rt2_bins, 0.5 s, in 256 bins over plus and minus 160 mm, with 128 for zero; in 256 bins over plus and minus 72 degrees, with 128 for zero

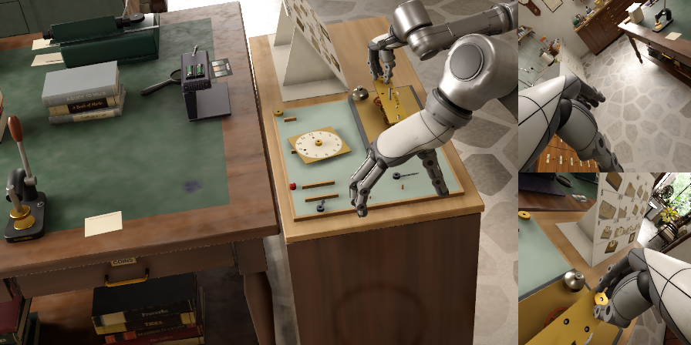R 472 -650 98, 1 0 -100, 37 -93 0, 17, tips 15 32 134, 26 65 136, 7 65 135, -11 47 60. L 634 236 434, 0 0 -100, -100 0 0, 104, tips 9 10 133, 25 -112 135, 6 -113 135, -11 -113 131. Base. Camera 837 1111 1172, 0 -80 -60, -99 10 -13

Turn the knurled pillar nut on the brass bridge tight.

0 127 128 130 128 128 127 205 129 120 130 130 137 131 128 132 129 128 128 128 128 128 128 128 128 128 0 128 128 128 128 128 128 128 128 128 128 128 128 128 128 128
